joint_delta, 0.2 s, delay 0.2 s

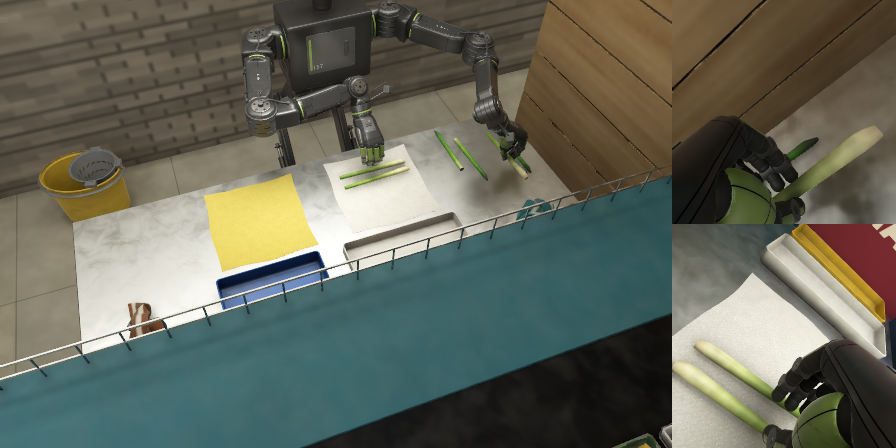R joints 86 17 -90 117 -131 94 -86, 425 23 922, 0 0 -100, 100 6 0, 21, tips 15 29 125, 21 65 126, 4 64 125, -13 65 121, -28 68 109. L joints 87 43 -87 70 -126 105 -69, 574 414 929, 0 0 -100, -1 -100 0, 13, tips 15 -32 125, 21 -60 125, 4 -60 125, -12 -56 122, -28 -56 109. Torso joints 380. Base. Camera 1621 -492 2164, -61 20 -77, 33 94 -2

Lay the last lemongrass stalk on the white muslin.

R518570519557533506486501t500500500i500500500m500501501r500501501l500501500 L509521501670508515492487t500491497i500504499m501502500r500502500l500500500 B500500500
